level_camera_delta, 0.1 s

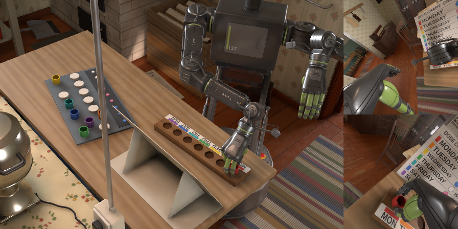R 276 1213 1073, -1 100 0, -62 0 -79, 29, tips 15 25 124, 24 68 125, 6 69 125, -11 43 56, -22 42 51. L 493 977 1163, 0 100 0, 26 0 96, 96, tips 15 12 123, 21 -106 124, 4 -106 125, -13 -107 122, -28 -104 102. Base. Camera 1262, 3 67 74, 100 -4 0

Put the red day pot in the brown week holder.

R500506501500500500485t501512497i499494499m500494498r500500500l501499501 L500500500 B500500500
